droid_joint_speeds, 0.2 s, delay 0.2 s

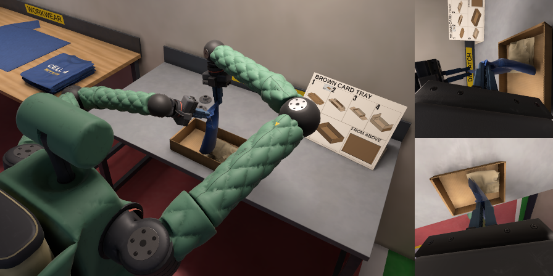R joints 110 20 -101 88 110 -100 -117, 789 8 254, -11 -20 -97, 7 -98 19, 7. L joints 75 41 -68 135 37 -72 151, 679 -2 251, 75 -47 -46, -40 23 -89, 3. Torso joints 558. Base. Camera -216 -585 1054, 64 41 -65, 55 -83 2

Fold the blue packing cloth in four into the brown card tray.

[-0.04, -0.07, -0.02, -0.05, -0.04, 0.06, 0.08, 0.95, -0.02, 0.13, -0.06, 0.01, -0.03, 0.13, -0.04, 1.00, 0.002, 0.000, 0.000, 0.00]
